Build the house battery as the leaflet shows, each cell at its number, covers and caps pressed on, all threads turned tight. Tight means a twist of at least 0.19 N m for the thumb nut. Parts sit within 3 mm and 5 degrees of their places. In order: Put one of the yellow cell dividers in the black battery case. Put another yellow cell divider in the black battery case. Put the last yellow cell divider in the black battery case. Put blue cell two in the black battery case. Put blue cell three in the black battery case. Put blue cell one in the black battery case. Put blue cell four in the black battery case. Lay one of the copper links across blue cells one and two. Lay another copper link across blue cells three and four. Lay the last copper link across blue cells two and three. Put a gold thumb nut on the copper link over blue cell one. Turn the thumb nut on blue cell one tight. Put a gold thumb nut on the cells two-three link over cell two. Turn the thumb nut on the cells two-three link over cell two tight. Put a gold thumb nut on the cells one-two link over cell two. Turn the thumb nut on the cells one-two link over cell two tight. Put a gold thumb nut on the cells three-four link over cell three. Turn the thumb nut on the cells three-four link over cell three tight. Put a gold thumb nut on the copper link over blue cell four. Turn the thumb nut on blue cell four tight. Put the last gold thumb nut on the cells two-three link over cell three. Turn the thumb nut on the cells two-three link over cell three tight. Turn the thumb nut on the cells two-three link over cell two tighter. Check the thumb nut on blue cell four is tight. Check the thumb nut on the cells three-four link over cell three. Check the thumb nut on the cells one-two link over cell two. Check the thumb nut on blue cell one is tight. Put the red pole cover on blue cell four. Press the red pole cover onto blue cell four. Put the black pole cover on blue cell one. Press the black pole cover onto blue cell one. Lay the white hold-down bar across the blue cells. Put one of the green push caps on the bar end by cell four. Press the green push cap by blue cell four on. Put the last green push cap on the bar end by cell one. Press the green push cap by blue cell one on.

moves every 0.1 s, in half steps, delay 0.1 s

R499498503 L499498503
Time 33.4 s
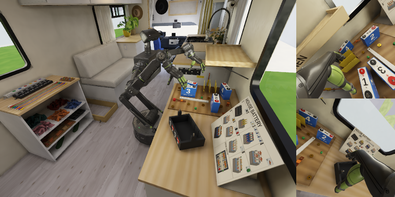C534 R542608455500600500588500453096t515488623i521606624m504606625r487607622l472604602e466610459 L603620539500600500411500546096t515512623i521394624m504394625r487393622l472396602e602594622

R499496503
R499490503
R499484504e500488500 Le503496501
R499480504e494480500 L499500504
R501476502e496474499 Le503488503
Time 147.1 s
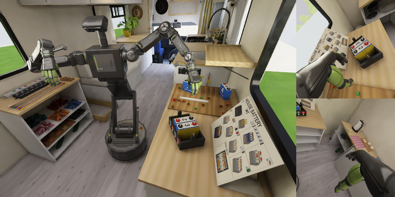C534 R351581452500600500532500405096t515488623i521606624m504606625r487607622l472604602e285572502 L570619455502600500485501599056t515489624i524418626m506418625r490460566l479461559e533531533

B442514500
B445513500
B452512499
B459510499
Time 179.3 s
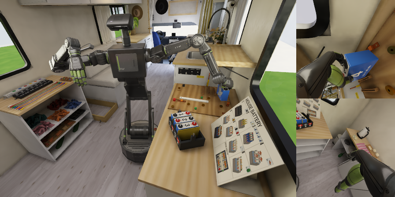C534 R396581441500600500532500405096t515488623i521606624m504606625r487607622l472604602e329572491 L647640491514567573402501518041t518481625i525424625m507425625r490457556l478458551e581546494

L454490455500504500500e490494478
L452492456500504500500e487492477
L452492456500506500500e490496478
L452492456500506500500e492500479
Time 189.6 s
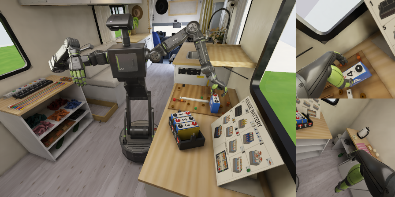C534 R396581441500600500532500405096t515488623i521606624m504606625r487607622l472604602e329572491 L623639465501600500404501527056t515488624i523418625m507418625r490460566l479461560e578532516

L497510499
L495522498
L497530499
L500530500
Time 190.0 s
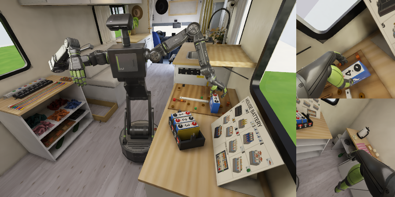C534 R396581441500600500532500405096t515488623i521606624m504606625r487607622l472604602e329572491 L623643465501600501404501527056t515488624i523418625m507418625r490460566l479461560e580535516

L500530500
L498530501
L498522501
L500510500
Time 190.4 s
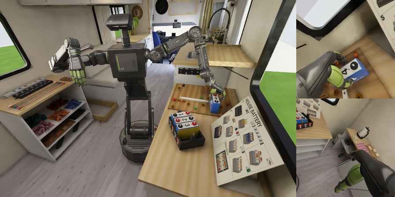C534 R396581441500600500532500405096t515488623i521606624m504606625r487607622l472604602e329572491 L623649465501600501404501527056t515488624i523418625m507418625r490460566l479461560e582541516

L500502500
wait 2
Lt500494500i500505500m500505500
hold
Li500505500m500505500
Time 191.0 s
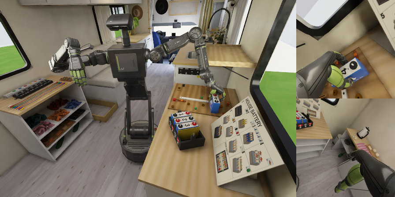C534 R396581441500600500532500405096t515488623i521606624m504606625r487607622l472604602e329572491 L623650465501600501404501527054t515487624i523419625m507419625r490460566l479461560e583541515

Lt500496500i500505500m500505500
Lt500501500i500505500m500505500
Lt500491499m500504499r500500499
Lt502470492i499513497m499512496r500500497l500500498
L498500501t505453482i498521494m499520492l501500497
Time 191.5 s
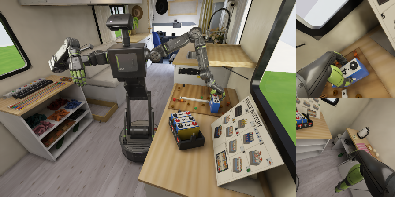C534 R396581441500600500532500405096t515488623i521606624m504606625r487607622l472604602e329572491 L623650465501600501404501527043t515482624i524424625m507424625r490460565l479461559e583541515

Lt505451479i498524493m499523491r500500497
Lt506450478i497527492m499526490r500500497l501499497
Lr500500497
Lr500500497l500500498
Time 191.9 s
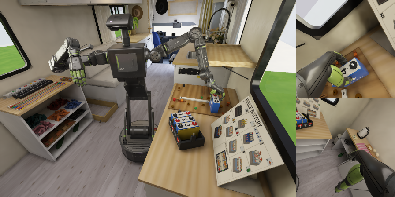C534 R396581441500600500532500405096t515488623i521606624m504606625r487607622l472604602e329572491 L623650465501600501404501527041t515481624i523425625m506424625r490460562l479460556e583541515

Lr500500497l500500498
L500494500
L500484500r500499498l500499498
L500468500
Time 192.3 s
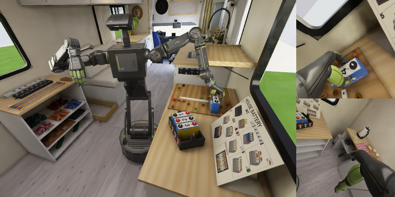C534 R396581441500600500532500405096t515488623i521606624m504606625r487607622l472604602e329572491 L622650465501600501404500528041t515481624i523425625m506425625r490460558l479460553e582540515

L500450500e480458497
L499432498r500499499l500499499
L498422501
L498406501
